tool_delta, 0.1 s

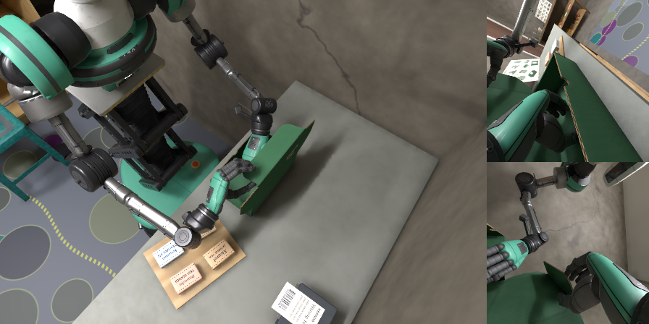R 23 744 361, 91 17 38, -19 -63 75, 31, tips 15 24 124, 21 67 124, 4 71 125, -13 71 121, -28 73 109. L 57 938 478, 30 92 -25, 56 4 83, 40, tips 14 -26 123, 19 -82 125, 4 -79 125, -12 -81 121, -27 -83 109. Base. Camera 1755, 1 88 48, 100 -1 0

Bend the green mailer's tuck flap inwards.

R490505468501501503504t500498500i499502500m500502500r500502500l500502500 L505506516497502501510t501511501i502501501m500500500r500500500l500500500
